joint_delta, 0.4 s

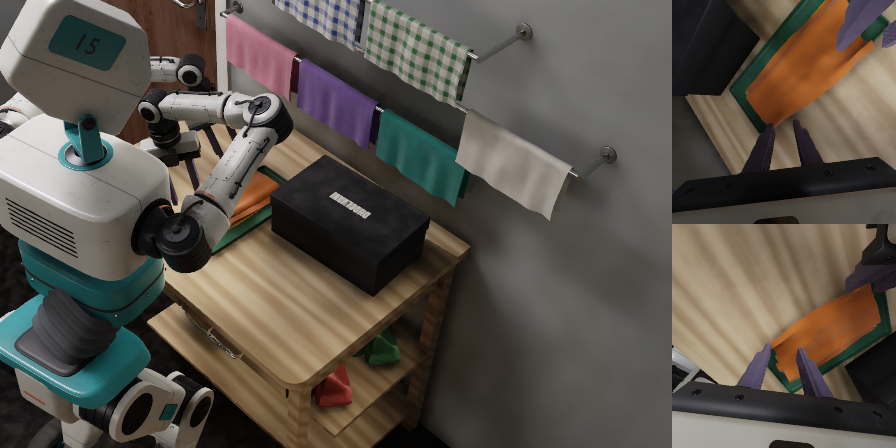R joints 109 2 -106 102 104 -85 58, 356 2 61, 6 -21 -97, 60 -77 21, 47. L joints 87 22 -85 84 92 -72 -75, 531 -8 63, 10 -36 -93, -68 65 -33, 34. Torso joints 278. Base. Camera -832 -996 1480, 64 32 -70, 51 -86 7

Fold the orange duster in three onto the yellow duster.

R485541509529475532353497 L527416472423491438631500 T501 B500500500
